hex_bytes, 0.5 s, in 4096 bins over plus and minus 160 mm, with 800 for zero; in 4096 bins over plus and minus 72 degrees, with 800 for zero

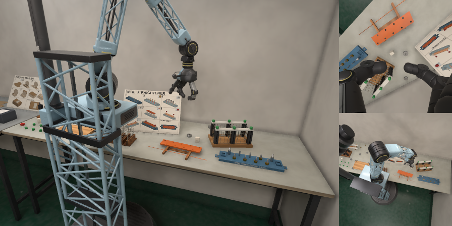R 105 347 1140, 1 100 0, -54 1 84, 34, tips 0 -30 158, 30 124 157, 0 27 160, -30 125 157. Base. Camera 653, 1 36 93, 100 -2 0

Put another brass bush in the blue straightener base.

A63D937F57F97FB65AC6C800800800800800800800800800800800800800800800
